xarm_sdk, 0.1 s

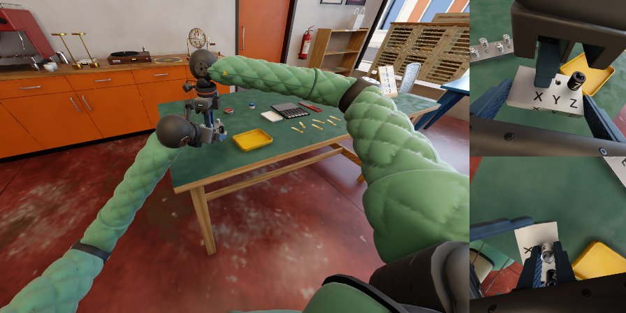R 704 -108 979, 0 0 -100, 84 -55 0, 18. L 674 -100 963, 66 -53 -53, -63 -78 0, 100. Camera 144 -28 1297, 72 -23 -65, -31 -95 0
right.set_servo_cartesian([704.4, -108.4, 979.4, -179.9, 0.0, 57.0])
right.set_gripper_position(139)
left.set_servo_cartesian([674.4, -100.4, 962.6, -179.9, -57.7, -39.1])
left.set_gripper_position(771)

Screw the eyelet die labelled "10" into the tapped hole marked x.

right.set_servo_cartesian([703.5, -109.0, 979.2, -179.9, 0.0, 29.5])
right.set_gripper_position(0)
left.set_servo_cartesian([673.9, -100.3, 963.9, -180.1, -58.2, -38.7])
left.set_gripper_position(693)
